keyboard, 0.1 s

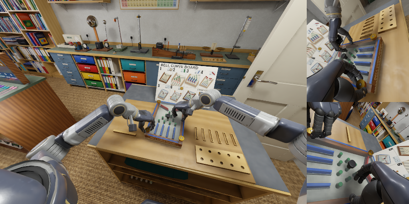R 155 490 430, 1 100 0, -68 1 73, 33, tips 15 22 124, 24 71 125, 7 71 125, -10 40 66, -21 39 59. L -33 486 344, 0 100 1, -90 1 -43, 17, tips 22 -30 124, 24 -64 126, 5 -60 124, -10 -43 56, -22 -42 50. Base. Camera 564, 0 65 76, 100 0 0

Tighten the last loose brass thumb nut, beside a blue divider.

R> z3 thumb 0 -1 1 L> a1 w1 x15 thumb -1 0 0 ring 0 -1 0
